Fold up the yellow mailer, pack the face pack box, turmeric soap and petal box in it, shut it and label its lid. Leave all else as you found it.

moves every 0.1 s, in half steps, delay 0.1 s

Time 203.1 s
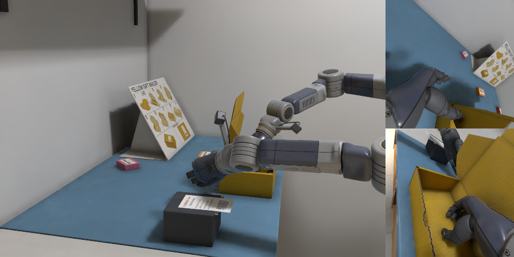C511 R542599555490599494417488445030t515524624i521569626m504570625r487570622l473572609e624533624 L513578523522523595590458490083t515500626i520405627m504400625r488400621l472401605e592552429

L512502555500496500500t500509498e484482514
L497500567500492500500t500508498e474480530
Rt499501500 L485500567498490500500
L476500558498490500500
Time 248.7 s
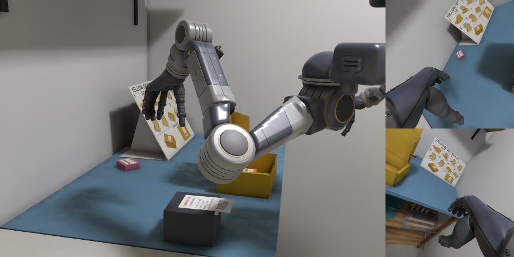C511 R624571606474595517420469551062t515508624i521585626m504586625r488586622l473588610e706586560 L482546512500600500563500423095t515509624i521399626m504398625r487397622l473402605e512549438

R500500500
hold
hold
hold
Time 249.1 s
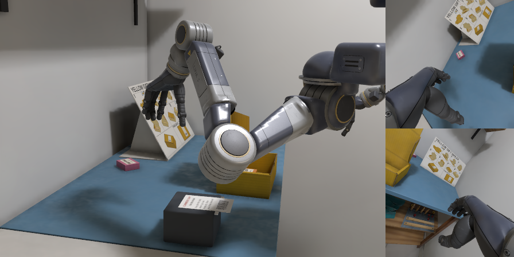C511 R624571606474595517420469551062t515508624i521585626m504586625r488586622l473588610e706586560 L482546512500600500563500423095t515509624i521399626m504398625r487397622l473402605e512549438

L490514528
L474530558500502500500
L463540578500504500500
L458544587e473506552
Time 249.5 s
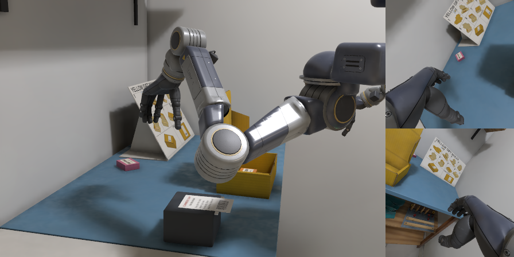C511 R624571606474595517420469551062t515508624i521585626m504586625r488586622l473588610e706586560 L476552523501600500562500422095t515509624i521399626m504398625r487397622l473402605e508550445

L456548591500502502500e474504558
L455550595500504502500e475506566
L455552597e478506570
L454550600502502502500e480504576
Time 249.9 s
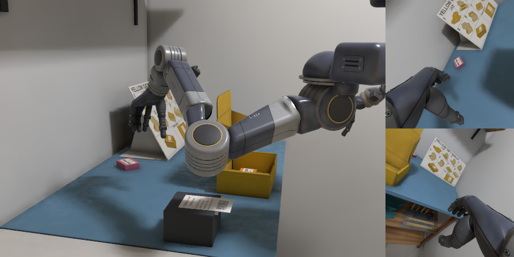C511 R624571606474595517420469551062t515508624i521585626m504586625r488586622l473588610e706586560 L466563544501600499560499420095t515509624i521399626m504398625r487397622l473402605e503551460

L454550600502504502500e483504581
L453552598500504502500e488500585
L453550598e492496588
L453548598503502504500e497492593
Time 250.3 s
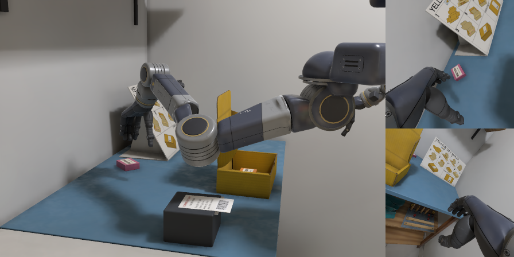C511 R624571606474595517420469551062t515508624i521585626m504586625r488586622l473588610e706586560 L455575567501600499558499419095t515509624i521399626m504398625r487397622l473402605e500550479

L457546593503504504500e504492596
L458542587e510486600
L462538576502502502500e516480595
L471530563
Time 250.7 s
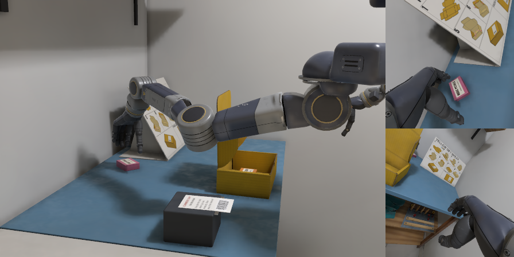C511 R624571606474595517420469551062t515508624i521585626m504586625r488586622l473588610e706586560 L446585586501600499556499417095t515509624i521399626m504398625r487397622l473402605e502547500

L485516535
L495500509
hold
hold
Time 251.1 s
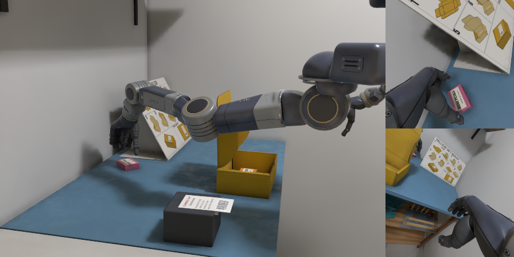C511 R624571606474595517420469551062t515508624i521585626m504586625r488586622l473588610e706586560 L444587591500600500556500417095t515509624i521399626m504398625r487397622l473402605e503545507

L502500498
hold
L502512498t500490501i500505500m500508500r500508500l500509504
L501536496500502500500t500486501i500508500m500512500r500511500l500510504
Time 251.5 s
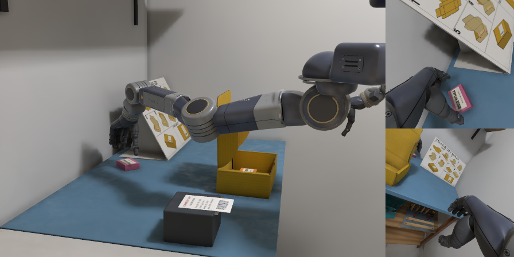C511 R624571606474595517420469551062t515508624i521585626m504586625r488586622l473588610e706586560 L444589591500600500556500417091t515507624i521401626m504399625r487399622l473404606e504546506

L501550496t500488500i500507499m500512500r500511500l499505502
L502546498t500491500i500504498m500510500r500510500l499503501
L502530498t500497500i500506499m500505500r500505500
L502512498t500501500i500503500m500501500r500504500
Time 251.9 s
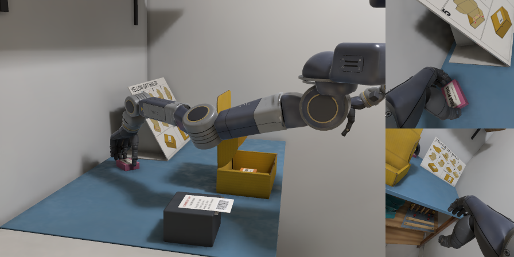C511 R624571606474595517420469551062t515508624i521585626m504586625r488586622l473588610e706586560 L443598591500600500555500417068t515495625i521410626m504412625r487412622l473413610e505550507

Li500504500m500499500r500499500
Lt500496500i500501500m500501500r500501500l500501499
Lt501487500i500505500m500504500r500501500l500501499
Lt501479499i500508500m500506499r500502500l500500499
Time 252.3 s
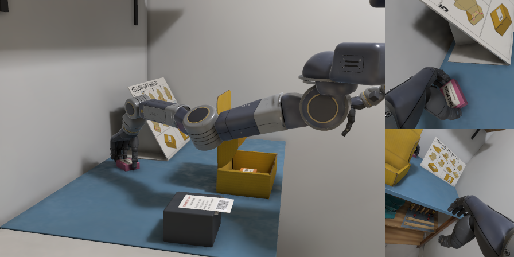C511 R624571606474595517420469551062t515508624i521585626m504586625r488586622l473588610e706586560 L443599590500600500555500417067t515494625i521412626m504412625r487413622l473417611e505551507

Lt501479498i500509500r500503500l499498498
Lt500480498i500511500m500507499l499498498
Lm500508499
Lt500483499
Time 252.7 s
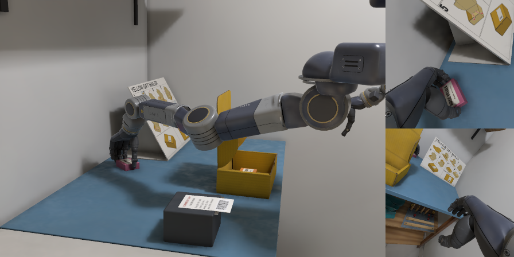C511 R624571606474595517420469551062t515508624i521585626m504586625r488586622l473588610e706586560 L443599590500600500555500417064t515492625i521412626m504413625r487413622l473416609e505551507

Lt500484499i499510500m500507500
L502482500t499486499i500509500m500506500
L502454500t499486499i500508500
L507434489
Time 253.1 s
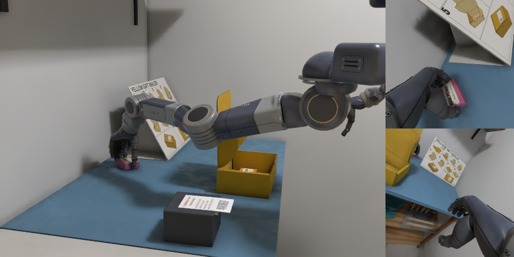C511 R624571606474595517420469551062t515508624i521585626m504586625r488586622l473588610e706586560 L443594591500600500555500417065t515493625i521413626m504413626r487413622l473416609e504549507

L516432473t499486499
L525438452i500507500m500505499e479494438
L536444430t500487499
L544448415
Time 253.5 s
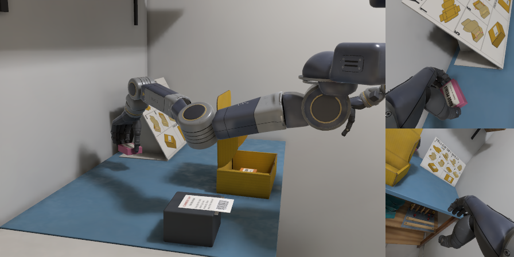C511 R624571606474595517420469551062t515508624i521585626m504586625r488586622l473588610e706586560 L449581581499600500555501417065t515493624i521413626m504413625r487413622l473416609e500548493

L548450408
L551452406e499508411
L553454404t500488500i500506500e505504410
L553454402m500504500e510504418
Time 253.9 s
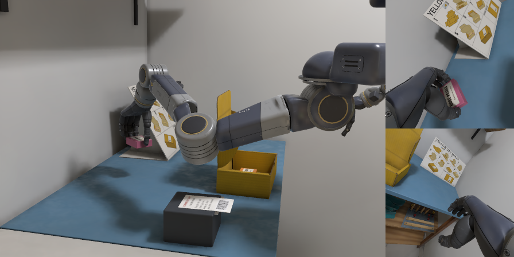C511 R624571606474595517420469551062t515508624i521585626m504586625r488586622l473588610e706586560 L459570560499600501555501417065t515493624i521413626m504413625r487413622l473416609e500551472

L553456402e515504423
L553456404e518504429
L553456404t500486500e521500432
L549456406t500485499i500507500m501505499e523498436
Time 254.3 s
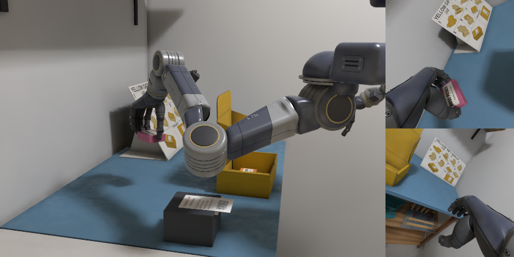C511 R624571606474595517420469551062t515508624i521585626m504586625r488586622l473588610e706586560 L471560539499600500556501417065t515493624i521413626m504413625r487414622l473416609e505552455

L546458413e524496442
L542462423t500483499i500508500e522494452
L537466432t500484499e520494459
L525474452t500485499
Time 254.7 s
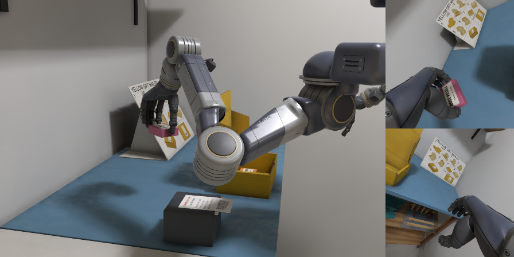C511 R624571606474595517420469551062t515508624i521585626m504586625r488586622l473588610e706586560 L480552522499600500556501417065t515493624i521413626m505413625r487413622l473416609e510552443

L513488478i499507500m500505500
Lt500486500
Lt500487500
Li500506500
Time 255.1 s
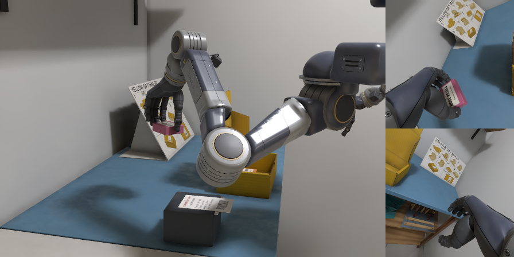C511 R624571606474595517420469551062t515508624i521585626m504586625r488586622l473588610e706586560 L481551519500600500555500417065t515493625i521413626m504413625r487414622l473416609e511551441

Lt500485499i500507500
Lt500482499i500509500m500506499
B498497506
B494493516
B490488527
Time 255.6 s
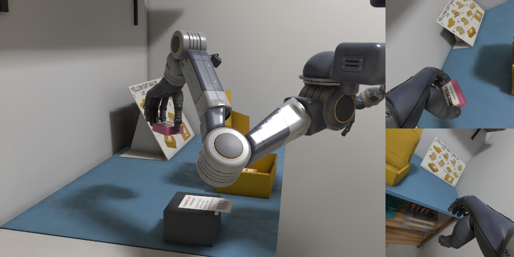C511 R623571606474595517419469550062t515508624i521585626m504586625r488586622l473588610e706586562 L481551517500600500556500417065t515493625i521413626m504413625r487414622l473416609e514551439

Lt500483499i500508500 B486482538
B483477548
B481474556
B479471563
